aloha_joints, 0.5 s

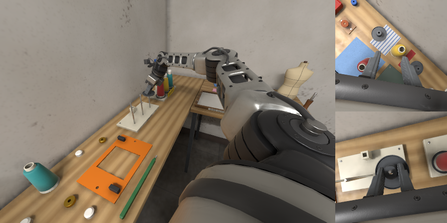R joints 100 61 -112 52 -62 56 -33, 585 -521 910, 48 14 -87, 28 -96 0, 27. L joints 127 78 -111 134 -102 100 96, 366 356 1003, 33 33 -88, 70 -71 0, 42. Torso joints 354. Base. Head -52 36. Camera 94 -69 1242, 50 -64 -59, -79 -62 0
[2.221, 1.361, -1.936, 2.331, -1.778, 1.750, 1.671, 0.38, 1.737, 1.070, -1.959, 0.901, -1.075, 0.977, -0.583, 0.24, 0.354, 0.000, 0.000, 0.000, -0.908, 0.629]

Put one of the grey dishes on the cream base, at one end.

[2.222, 1.362, -1.936, 2.332, -1.778, 1.750, 1.670, 0.38, 1.503, 1.020, -1.906, 0.816, -0.978, 0.826, -0.694, 0.15, 0.354, 0.000, 0.000, 0.000, -0.907, 0.629]
